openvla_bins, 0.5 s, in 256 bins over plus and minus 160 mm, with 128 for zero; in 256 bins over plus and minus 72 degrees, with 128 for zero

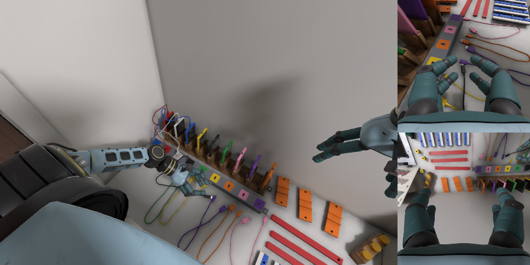R 319 71 386, 0 63 78, -82 -44 36, 112, tips 19 -66 131, 19 66 131, -19 66 131, -19 -66 131. L 10 211 723, 76 58 29, -33 73 -60, 22, tips 19 19 131, 19 -19 131, -19 -18 131, -19 19 131. Base. Camera 772, 0 -63 -78

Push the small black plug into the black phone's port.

128 128 128 128 128 128 255 128 128 128 128 128 128 128 128 128 128 128 128 133 142 141 123 137 103 50 128 128 128 128 128 128 128 128 128 128 128 128 128 128 128
